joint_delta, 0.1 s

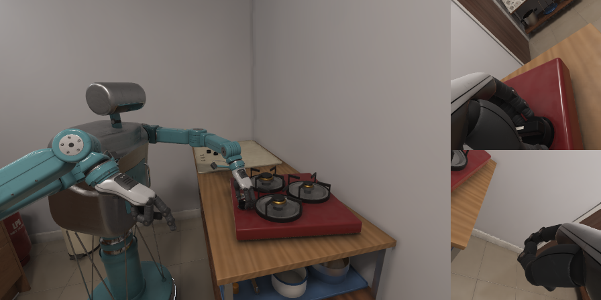R joints 124 102 -81 130 -97 85 -144, 403 -440 233, 0 0 -100, 99 -17 0, 0, tips 32 78 95, 29 110 121, 5 40 64. L joints 98 2 -88 59 83 -52 2, 630 -85 81, 0 0 -100, -58 82 0, 36, tips 16 -20 125, 21 -72 125, 4 -70 125. Torso joints 196. Base. Camera 626 -828 529, -7 95 -29, 100 6 -5

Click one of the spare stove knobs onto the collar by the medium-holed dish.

Rt500500500i500500500m500500500 L524508516514509472506513t499505500i500492500m500493500 B500500500
